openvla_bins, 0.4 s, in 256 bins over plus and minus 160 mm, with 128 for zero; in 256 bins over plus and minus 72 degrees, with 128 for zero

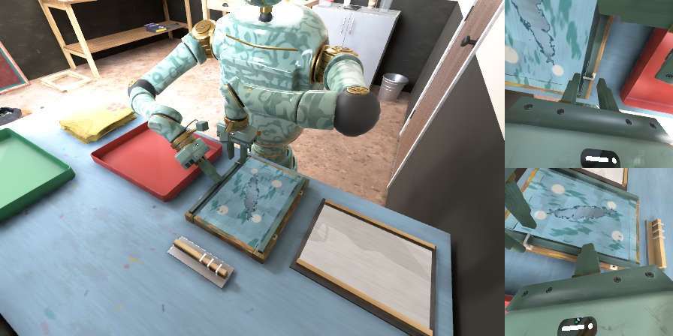R -103 29 682, 64 75 17, -15 34 -93, 0. L -48 -33 748, -3 73 68, -86 -36 35, 33. Base. Camera 1349, 3 -73 -68

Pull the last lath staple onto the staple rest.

128 134 134 128 128 128 0 128 135 136 128 128 128 76 128 128 128
